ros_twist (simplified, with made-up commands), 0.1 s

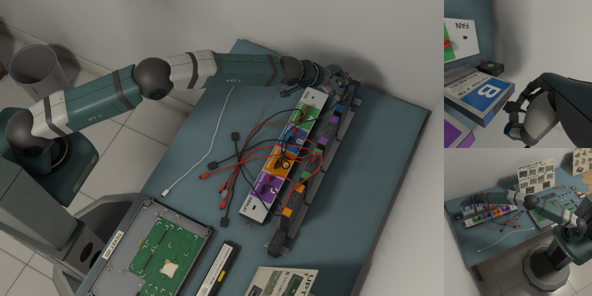R 594 -655 179, -7 -78 -62, 99 1 -13, 9, tips 19 29 107, 19 62 109, 6 45 64. Base. Camera -229 -756 1431, 37 25 -89, 44 -90 -7

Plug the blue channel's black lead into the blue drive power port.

twist: {linear: {x: 0.000, y: 0.000, z: 0.000}, angular: {x: 0.00, y: 0.00, z: 0.00}}
gripper: {position: 0.000}
thumb: {thumb_x: 0.000, thumb_y: 0.000, thumb_z: 0.000}
index: {index_x: 0.000, index_y: 0.000, index_z: 0.000}
middle: {middle_x: 0.000, middle_y: 0.000, middle_z: 0.000}
cmd_vel: {linear: {x: 0.000, y: 0.000}, angular: {z: 0.00}}
